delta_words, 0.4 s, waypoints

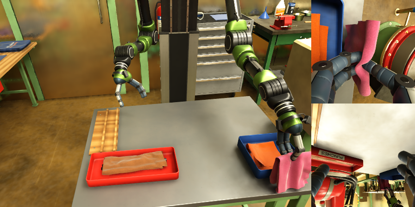R -129 565 923, 40 78 -49, 74 4 67, 112, tips 0 -65 145, 12 64 147, -12 64 146. L 434 584 551, 12 90 -42, 12 -44 -89, 0, tips 0 6 142, 12 -8 145, -12 -7 145. Base. Camera 1560, -2 54 84, 100 4 0

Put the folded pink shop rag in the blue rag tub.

R right 0 open 1t500500500i500500500m500500500 L left 9 down 53 away 113 tipaway 6 ccw 3 tipleft 1t500486493i500513494m500513494 B500500500
